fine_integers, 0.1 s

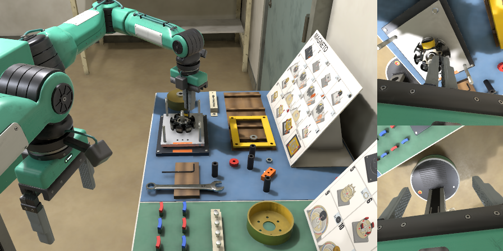R 404 -130 284, 0 0 -100, 0 -100 0, 110. L 395 501 104, 0 0 -100, 93 -36 0, 6. Base. Camera 730 -471 731, -27 78 -57, 95 31 -2
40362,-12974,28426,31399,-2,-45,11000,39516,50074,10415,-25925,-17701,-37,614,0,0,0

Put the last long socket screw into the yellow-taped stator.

40335,-12969,28444,31413,-1,-42,11000,39492,49953,10094,-25898,-17693,-71,12,8,-4,-2
